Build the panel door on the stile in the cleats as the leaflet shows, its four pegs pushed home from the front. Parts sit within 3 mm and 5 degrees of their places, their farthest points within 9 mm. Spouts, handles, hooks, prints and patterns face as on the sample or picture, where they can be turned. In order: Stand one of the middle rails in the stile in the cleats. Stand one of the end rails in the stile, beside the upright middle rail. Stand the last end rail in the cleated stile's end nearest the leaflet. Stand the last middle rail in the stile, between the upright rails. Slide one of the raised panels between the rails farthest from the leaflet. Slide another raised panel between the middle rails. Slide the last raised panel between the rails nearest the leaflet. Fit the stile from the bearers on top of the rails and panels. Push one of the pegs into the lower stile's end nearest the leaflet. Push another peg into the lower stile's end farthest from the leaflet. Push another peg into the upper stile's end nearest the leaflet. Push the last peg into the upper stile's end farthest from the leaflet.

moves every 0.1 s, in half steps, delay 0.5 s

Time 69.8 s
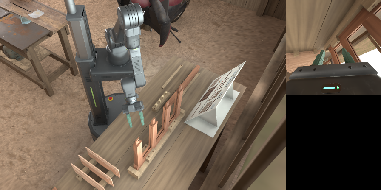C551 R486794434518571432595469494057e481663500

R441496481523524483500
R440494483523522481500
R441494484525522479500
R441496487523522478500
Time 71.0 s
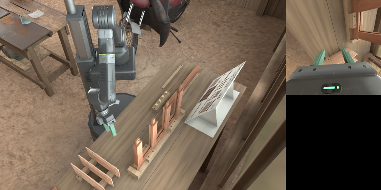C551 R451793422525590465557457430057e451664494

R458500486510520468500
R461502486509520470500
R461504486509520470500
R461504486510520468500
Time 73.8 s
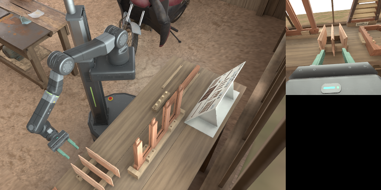C551 R403807402578528444442499418057e395717482

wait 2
R503498503
hold
R506498500500500500476
R518504489
R534510480
R551516468
R558518461
R558520463
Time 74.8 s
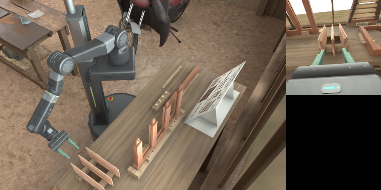C551 R403807402578528444442499418057e395717481

R550518469
R536510479
R522504488
R513502495
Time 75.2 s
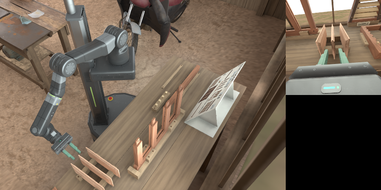C551 R411810396578528444442500418033e401720477

R508502497
hold
hold
hold
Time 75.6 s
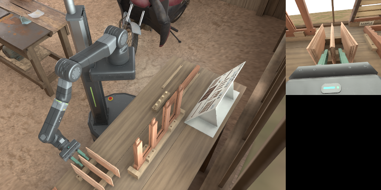C551 R421813390578528444442500418033e405723474

R500498503500500500466
hold
R503498503
hold
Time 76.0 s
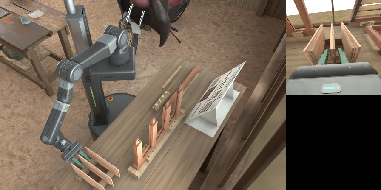C551 R422814389578528444442500418033e406723473

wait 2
R501486501
R501464501
R501446501
R501436501
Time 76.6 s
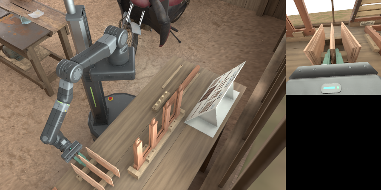C551 R422814389578528444442500418013e406723473

R513428498499496504500
R528416490496490510500
R545410484495486517500
R554408482493482523500
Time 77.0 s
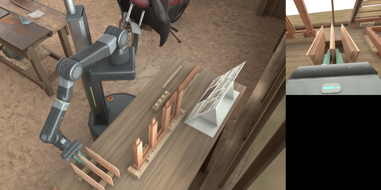C551 R422808389578528444442500418013e407718474

R561408480493480526500
R563410479491480527500
R563410482490480526500
R563410484490478526500
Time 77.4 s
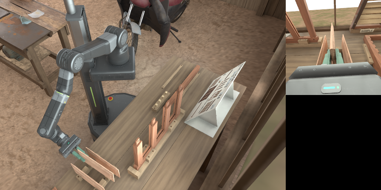C551 R427791387579533449447494415013e413704476

R563410487491478527500
R566410487490478529500
R566410490488480527500
R563412493488478527500
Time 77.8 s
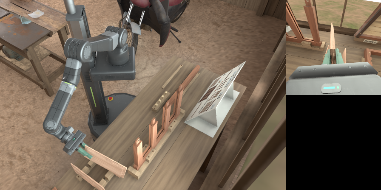C551 R440772382578547458463480409013e425690478

R564414496490478529500
R564418499489478530500
R564420501489478530500
R562422503489480530500
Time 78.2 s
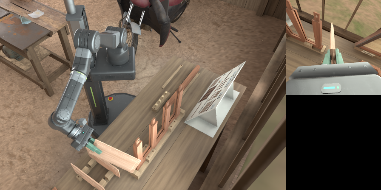C551 R453753379572561467484468407013e438680482

R561426507491480530500
R561430513491480530500
R559436516490480532500
R555440520490480532500
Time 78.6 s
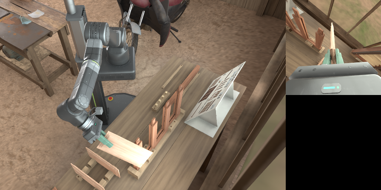C551 R466736378562574473509460409013e449674485

R551442525491480530500
R546448526493480531500
R542456531494482533500
R537460534494482533500
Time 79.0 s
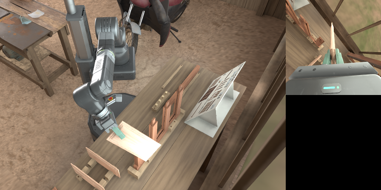C551 R481720381544587476535459416013e461670488

R531462537496480531500
R527466538497480533500
R524470541499482534500
R523472543500482533500
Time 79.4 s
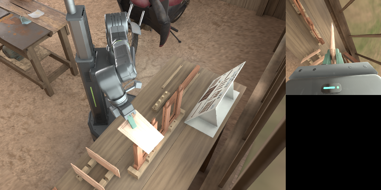C551 R489711385527593477553465423013e471668492

R519478542501484531500
R514488538500486530500
R510496528500488524500
R505504521502492515500
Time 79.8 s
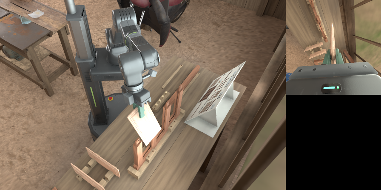C551 R495704393506597477571479432013e479665497

R502510513502496507500
R500510506500498503500
hold
R500500503
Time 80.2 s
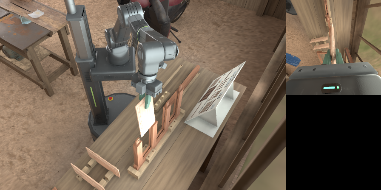C551 R499701400488597477580496441013e484663502

hold
R500498503501500501500
hold
hold
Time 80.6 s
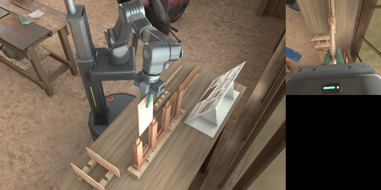C551 R499703401485596477582499442013e485662503

hold
hold
R497498503
R496498504
hold
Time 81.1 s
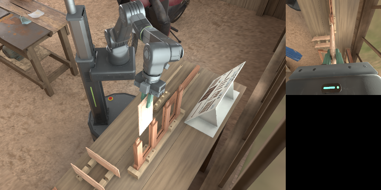C551 R499703401484596478582500442013e485663502

R497496503
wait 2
R499512501
R499526501
R499538501
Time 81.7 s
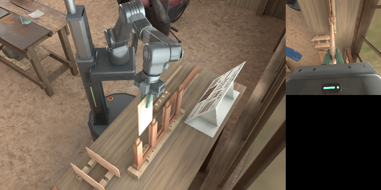C551 R499703402484596478582500442013e485662503

R499540501
R497536503
R499526504
R499514504
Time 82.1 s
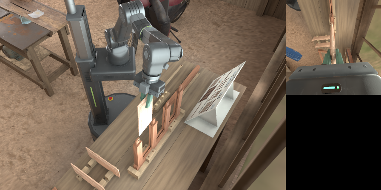C551 R499705401484596478582500442013e485662503

R500508503
hold
hold
hold
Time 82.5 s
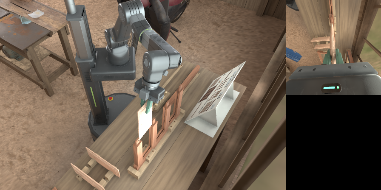C551 R499714401484596478582500442013e485661504

R499520504
R500546503
R499566501
R499576501
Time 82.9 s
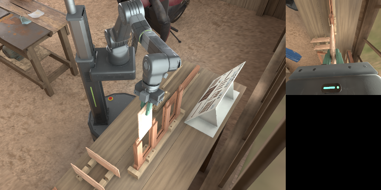C551 R499715401484596478582500442013e485661504

R499582504
R499582504
R499580504
R500580503
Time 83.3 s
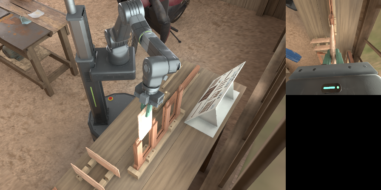C551 R499722401484596478582500442013e485662503

R500580503
R500582503
R499574504
R499562504
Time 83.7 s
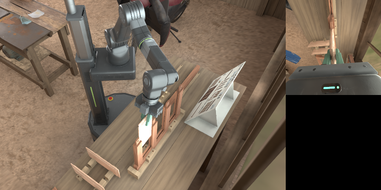C551 R499740401484596478582500442013e486664501

R499540501
R499524501
R499512501
R500506503
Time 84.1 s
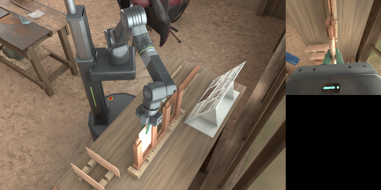C551 R499758401484596478582500442013e488668497

hold
hold
R499500501
hold
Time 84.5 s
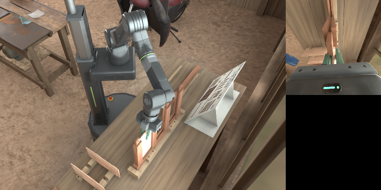C551 R499767401484596478582500442013e488670495

R499502501500500500520
hold
hold
hold
hold
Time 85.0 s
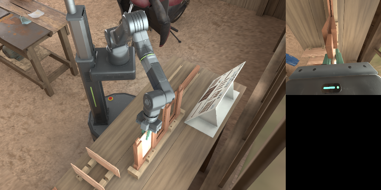C551 R499767401484596478582500442013e488670495

hold
R500492503
R500474503
R500452503
R497434503
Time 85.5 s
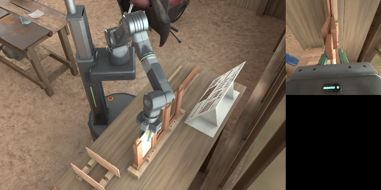C551 R499768401484596478582501442033e489671495

R496428504500502497500
R481438515504508487500
R464456524507514477500
R453476528509518473500
